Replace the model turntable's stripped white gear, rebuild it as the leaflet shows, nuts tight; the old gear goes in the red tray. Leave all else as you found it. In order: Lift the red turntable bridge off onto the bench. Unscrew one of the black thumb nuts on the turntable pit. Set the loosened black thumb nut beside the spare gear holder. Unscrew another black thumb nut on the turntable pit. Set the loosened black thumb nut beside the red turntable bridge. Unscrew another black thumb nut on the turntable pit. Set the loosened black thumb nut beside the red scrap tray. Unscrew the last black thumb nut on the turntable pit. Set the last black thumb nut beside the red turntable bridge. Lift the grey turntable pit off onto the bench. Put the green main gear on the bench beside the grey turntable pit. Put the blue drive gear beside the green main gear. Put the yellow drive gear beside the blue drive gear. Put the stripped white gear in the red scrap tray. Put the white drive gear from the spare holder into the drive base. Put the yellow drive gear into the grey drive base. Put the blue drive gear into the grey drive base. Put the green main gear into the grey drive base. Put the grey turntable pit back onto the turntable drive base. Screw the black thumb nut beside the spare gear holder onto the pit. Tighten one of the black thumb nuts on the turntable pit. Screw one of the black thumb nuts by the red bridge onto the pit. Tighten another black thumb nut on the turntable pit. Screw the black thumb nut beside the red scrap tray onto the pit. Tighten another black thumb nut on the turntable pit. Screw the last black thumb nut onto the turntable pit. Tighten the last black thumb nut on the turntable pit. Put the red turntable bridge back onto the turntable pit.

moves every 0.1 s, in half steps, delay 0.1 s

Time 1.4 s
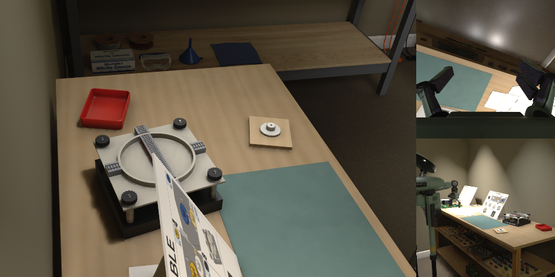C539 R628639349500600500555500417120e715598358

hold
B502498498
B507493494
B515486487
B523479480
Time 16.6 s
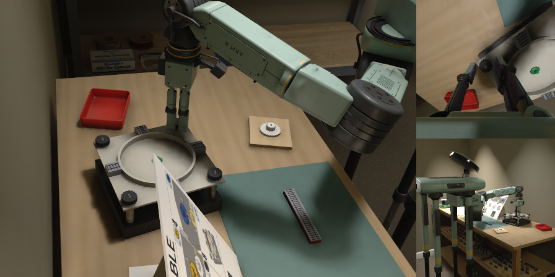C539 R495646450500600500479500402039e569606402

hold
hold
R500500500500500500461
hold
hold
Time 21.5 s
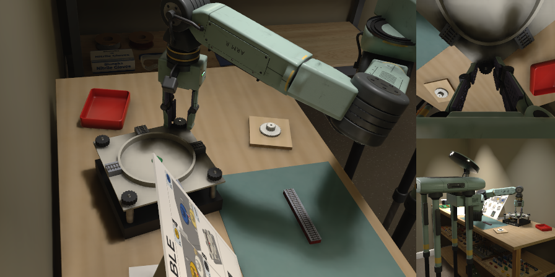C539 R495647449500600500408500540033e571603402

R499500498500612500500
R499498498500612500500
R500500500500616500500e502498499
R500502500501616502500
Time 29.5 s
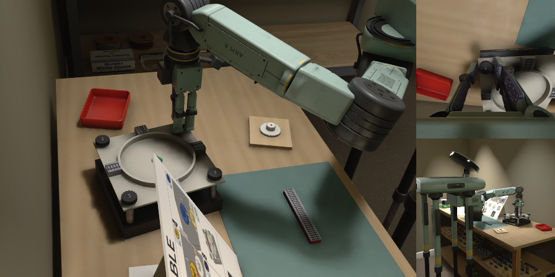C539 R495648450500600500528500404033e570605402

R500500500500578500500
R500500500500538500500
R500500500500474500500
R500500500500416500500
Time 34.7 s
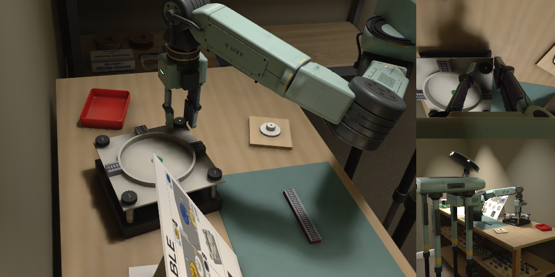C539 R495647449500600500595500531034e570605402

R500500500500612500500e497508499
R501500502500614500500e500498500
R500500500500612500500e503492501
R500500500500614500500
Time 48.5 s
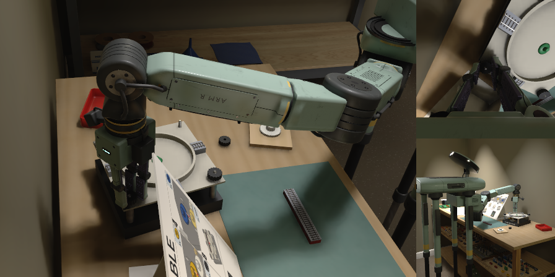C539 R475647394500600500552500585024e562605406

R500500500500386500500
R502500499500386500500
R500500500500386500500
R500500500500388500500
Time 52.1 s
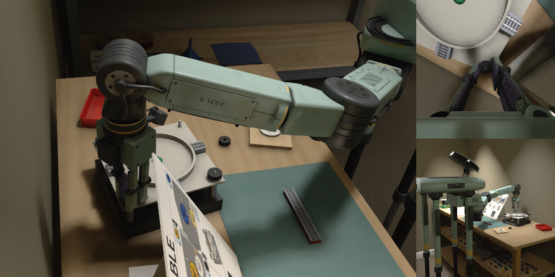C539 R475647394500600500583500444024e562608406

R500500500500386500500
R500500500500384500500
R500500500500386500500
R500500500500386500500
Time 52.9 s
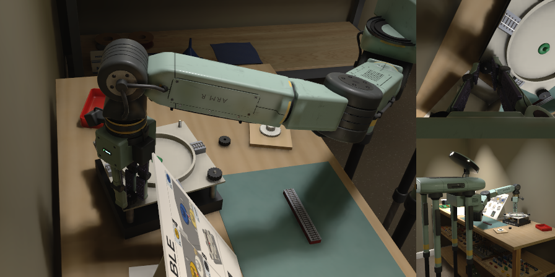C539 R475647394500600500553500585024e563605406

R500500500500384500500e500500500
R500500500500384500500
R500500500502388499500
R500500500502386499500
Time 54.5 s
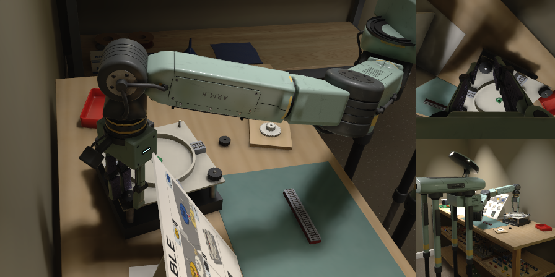C539 R475647394500600500429500571033e563603407

R499500498500610500500
R500500500500610500500
R500502500500606500500
R500502500500606500500
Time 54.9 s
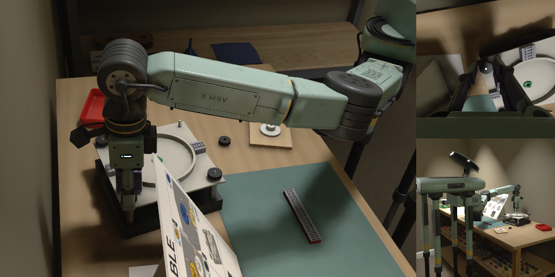C539 R475647394500600500498500600033e563605406

R498500501500610500500
R498498501500610500500
R500500500500608500500
R500500500500608500500
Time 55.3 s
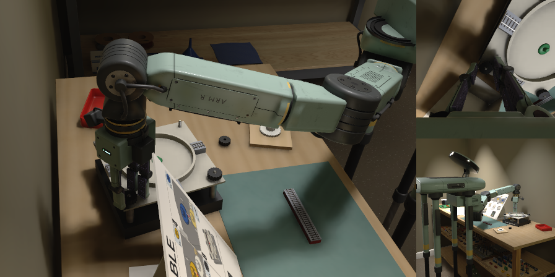C539 R475647394500600500568500574033e562606406

R501500502500608500500
R501500502500606500500
R500502500500608500500
R499500498500608500500
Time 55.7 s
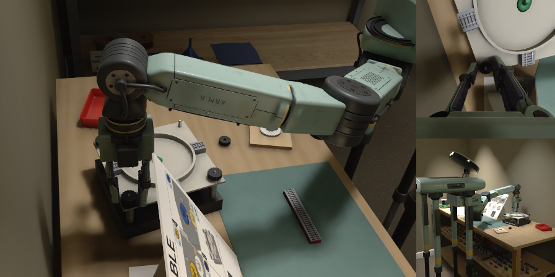C539 R475647394500600500600500506033e562607406

R500500500500610500500
R501500502500602500467
R500500500500576500500
R500500500500536500500
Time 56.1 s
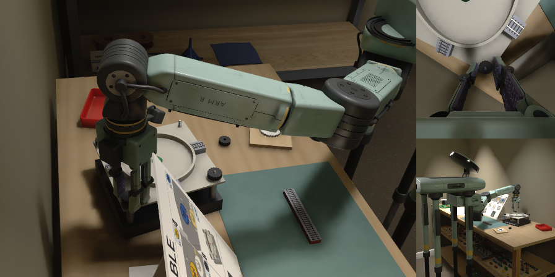C539 R475648394500600500577500436032e562608406

R500500500500474500500
R500500500500420500500
R500500500500392500500
R500500500500386500500
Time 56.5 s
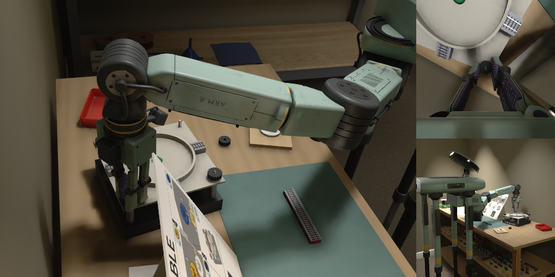C539 R475648394500600500583500444024e562608406

R500500500500386500500
R500500500500384500500
R500500500500388500500
R500500500500386500500
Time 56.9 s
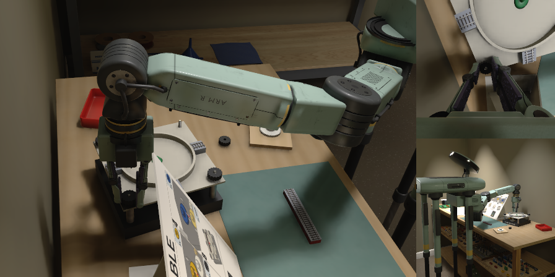C539 R475647394500600500598500520024e562607406

R500500500500386500500
R500500500500386500500
R500500500500384500500
R500500500500386500500
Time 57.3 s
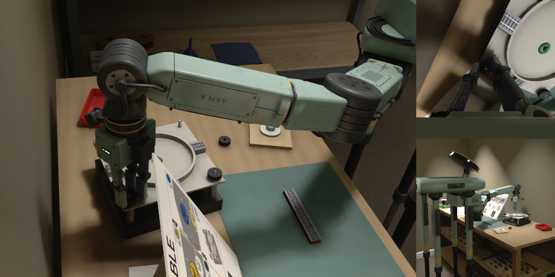C539 R475647394500600500553500585024e562605406

R500500500500386500500
R500500500500386500500
R500500500500386500500
R500500500500384500500
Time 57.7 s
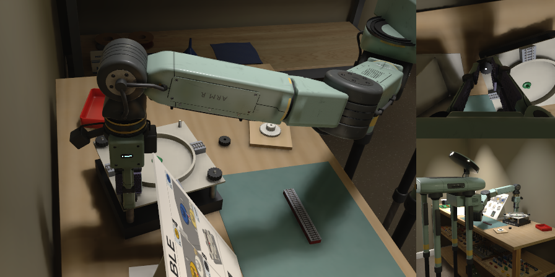C539 R475647394500600500476500597024e563604407

R500500500500388500500
R500500500501394502500
R500500500501430502500
hold
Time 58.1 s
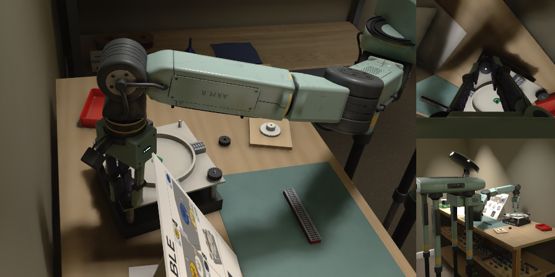C539 R475647394500600500414500552024e563602407

hold
hold
R500500500500510500510
R500500500500524500509
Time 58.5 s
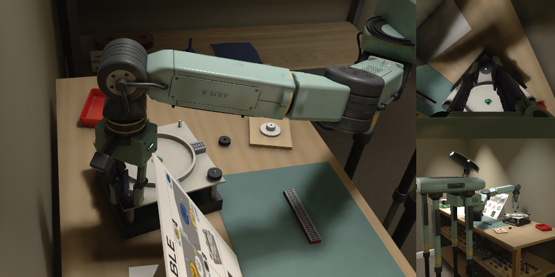C539 R475647394500600500409500540024e563602407

R500500500500558500500
R500502500501588502500
R500502500500606500500
R500500500500608500500
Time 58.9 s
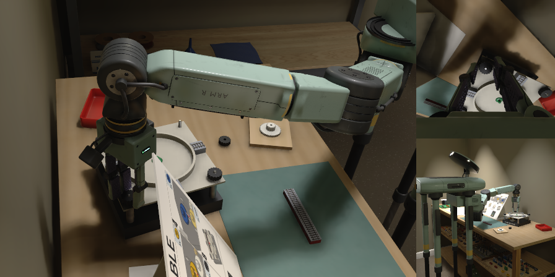C539 R475647394500600500429500571033e563602407

R500498500500608500500
R499500498500610500500
R500500500500606500500
R498500501500606500500
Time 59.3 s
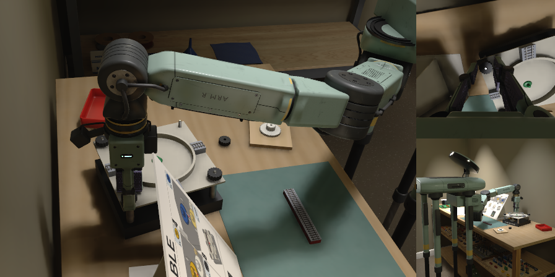C539 R475647393500600500498500600033e563604406

R500500500500606500500
R500502500500608500500
R500500500500610500500
R500500500500610500500
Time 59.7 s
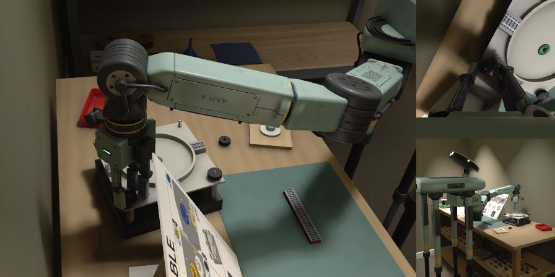C539 R475648394500600500567500574033e563606406

R500500500500608500500
R500500500500606500500
R500500500500606500500
R499500503500610500500
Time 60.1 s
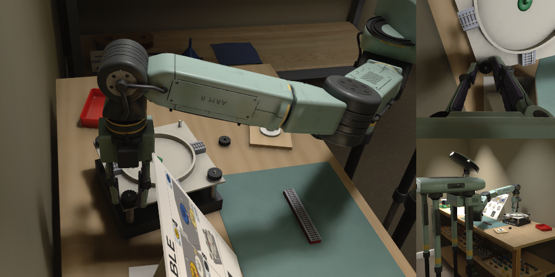C539 R475647394500600500600500507033e562607406

R501502502500608500500
R500500500500602500467
R500500500500576500500
R498500501500536500500
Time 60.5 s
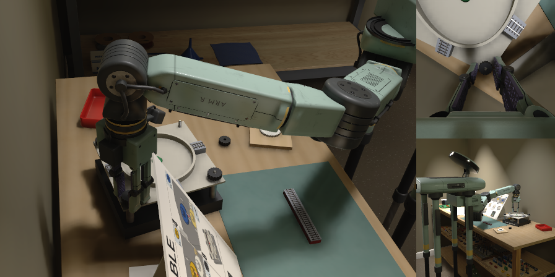C539 R475648394500600500577500436033e562608406

R500500500500474500500
R500500500500420500500
R500500500500390500500
R500500500500388500500
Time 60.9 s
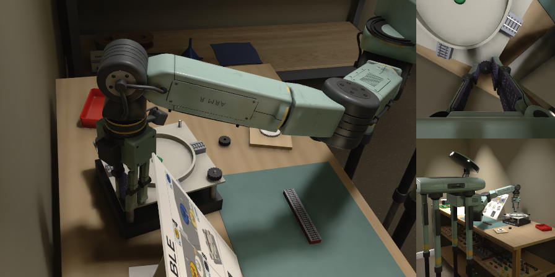C539 R475648394500600500583500444024e562608406

R500500500500388500500
R500500500500384500500
R500500500500384500500
R500500500500388500500
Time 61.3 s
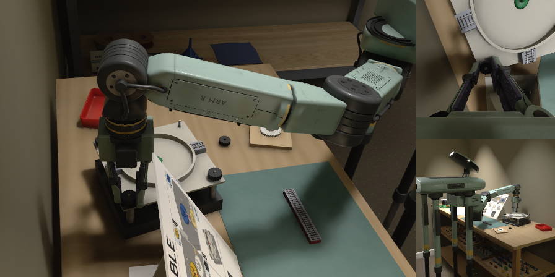C539 R475648394500600500598500521024e562607406

R500500500500388500500e500500500
R502500499500384500500
R502500499500386500500
R500500500502388499500
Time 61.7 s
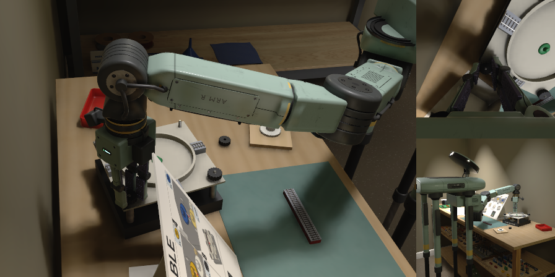C539 R475647394500600500552500585024e563606406

R500500500502386499500
R500500500502388499500
R500500500500388500500
R500500500500384500500
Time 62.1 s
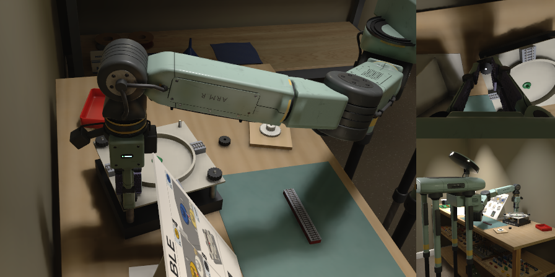C539 R475647394500600500477500597024e563604406

R500500500500386500500
R500500500500394500500
R500500500500428500500
hold
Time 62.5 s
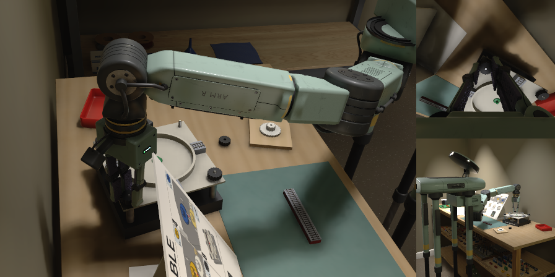C539 R475647394500600500414500552024e563603407

hold
hold
R500500500500510500510
R500500500501526502509
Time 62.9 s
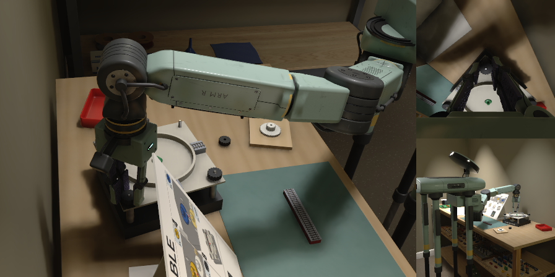C539 R475647394500600500408500540024e563602407

R500500500501558502500
R500500500500588500500
R500500500499604498500
R500500500500608500500
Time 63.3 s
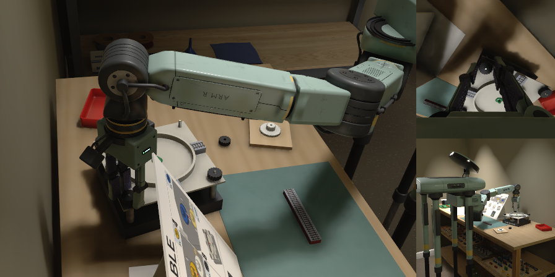C539 R475647394500600500429500570033e563603407

R500500500500606500500
R500500500500608500500
R500502500500608500500
R500502500500606500500
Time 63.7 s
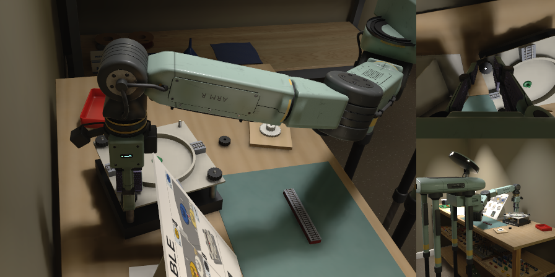C539 R475647394500600500498500600033e563605406

R500500500500608500500
R498498501500608500500
R500500500500610500500
R500500500500608500500
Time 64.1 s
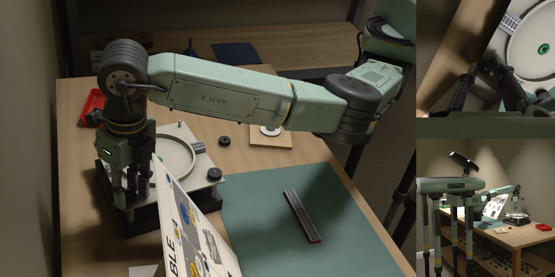C539 R475647394500600500567500574033e562606406

R500500500500610500500
R498500501500608500500
R500502500500608500500
R500500500500608500500
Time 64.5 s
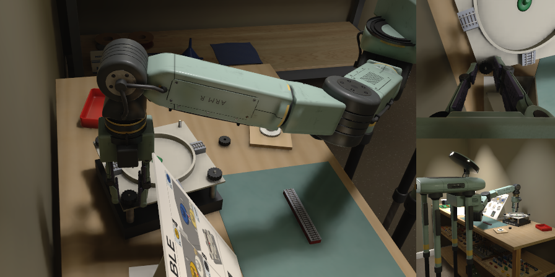C539 R475647394500600500600500507033e562607406

R500500500500606500500
R501500502500602500467
R500500500500578500500
R500500500500538500500
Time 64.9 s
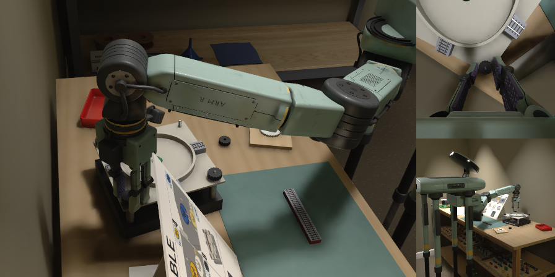C539 R475648394500600500578500437032e562608406

R500500500500474500500
R500500500500420500500
R500500500500392500500
R500500500500386500500
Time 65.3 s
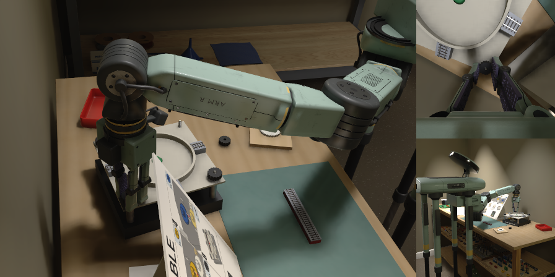C539 R475648394500600500583500444024e562608406

R500500500500386500500
R500500500500386500500
R500500500500388500500
R500500500500386500500
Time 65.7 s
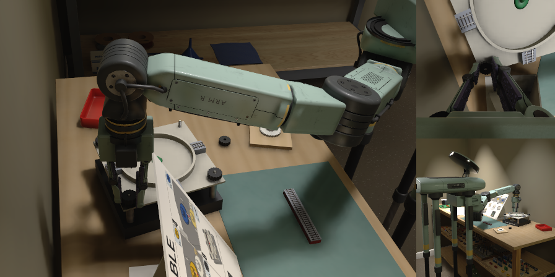C539 R475648394500600500598500521024e562607406

R500500500500386500500
R500500500500388500500
R500500500500386500500
R500500500500388500500
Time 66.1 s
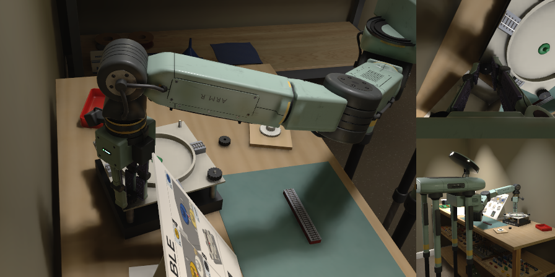C539 R475647394500600500553500585024e562605406

R500500500500384500500
R500500500500386500500
R500500500500386500500e502500499
R500500500500384500500
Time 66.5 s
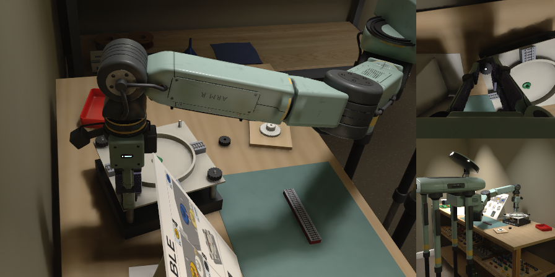C539 R475647394500600500476500597024e563604407

R500500500500386500500
R500500500500394500500
R500500500500430500500
hold
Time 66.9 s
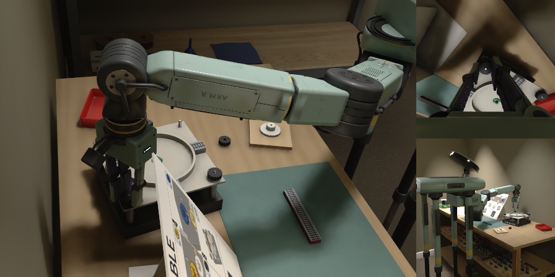C539 R475647394500600500414500551024e563603407

hold
hold
R500500500501510502510
R500500500501524502509
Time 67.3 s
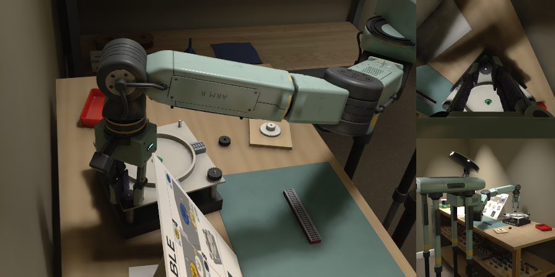C539 R475647394500600500409500540024e563603407

R500500500500558500500
R500500500500588500500
R500502500500604500500
R500500500500606500500
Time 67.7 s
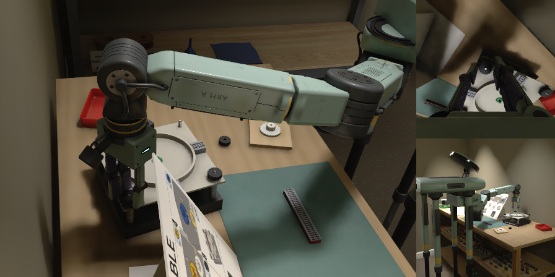C539 R475647394500600500430500571033e563603407

R500500500500608500500
R500500500500610500500
R500502500500608500500
R500500500500608500500
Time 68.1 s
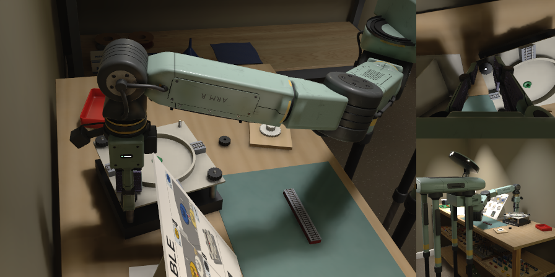C539 R475648394500600500498500600033e563605406

R500500500500608500500
R500500500500608500500
R500500500500608500500
R498500501500606500500
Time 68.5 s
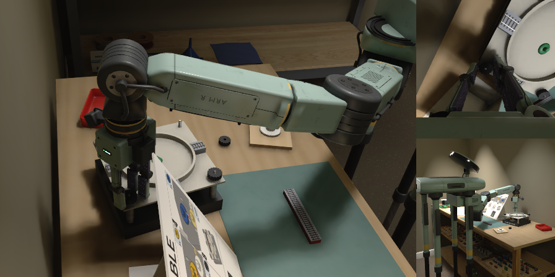C539 R475648394500600500568500573033e562606406

R500500500500608500500
R500500500500610500500
R500500500500610500500
R500500500500608500500
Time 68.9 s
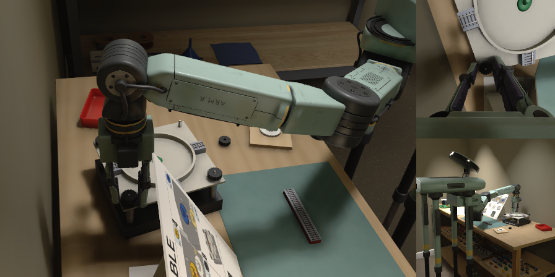C539 R475648394500600500600500506033e562607406

R501500502500608500500
R500500500500604500467
R500500500500576500500
R500500500500538500500
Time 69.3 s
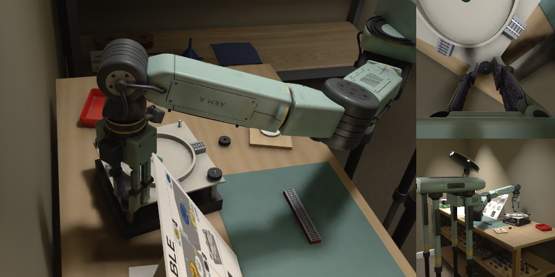C539 R475647394500600500577500437031e562608406

R500500500500474500500
R500500500500420500500
R500500500500390500500
R500500500500386500500
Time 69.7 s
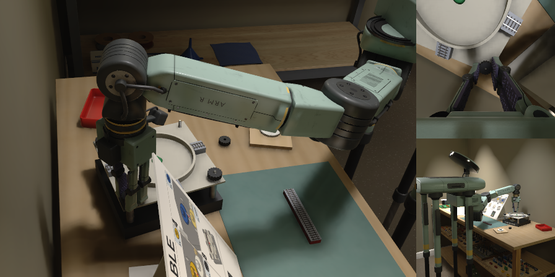C539 R475647394500600500583500444024e562608406

R500500500500386500500
R500500500500388500500
R500500500500386500500
R500500500500388500500
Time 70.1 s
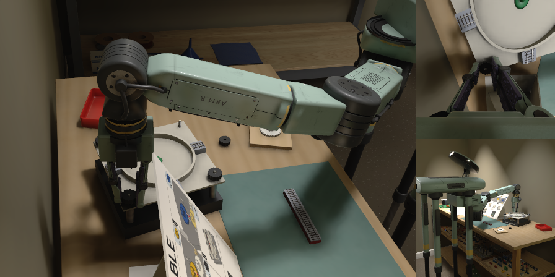C539 R475647394500600500598500521024e562607406

R500500500500388500500
R500500500500388500500
R500500500500384500500
R500500500500384500500
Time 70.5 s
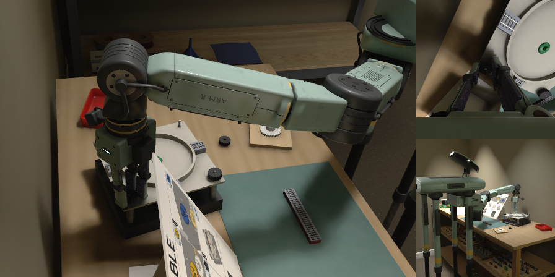C539 R475647394500600500554500584024e563606406

R500500500500388500500
R500500500500388500500
R500500500500386500500
R500500500500386500500
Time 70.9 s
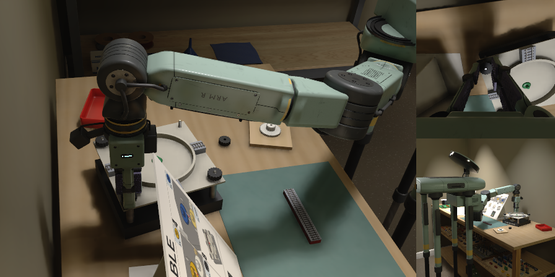C539 R475647394500600500476500597024e563604407

R500500500500386500500
R500500500500394500500e502500499
R500498500501432502500
R500494500
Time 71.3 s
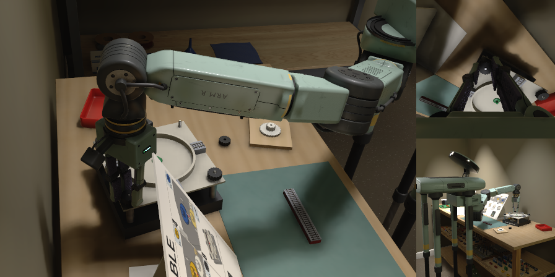C539 R475647394500600500414500552024e563603407

R500494500500496500500
hold
hold
hold
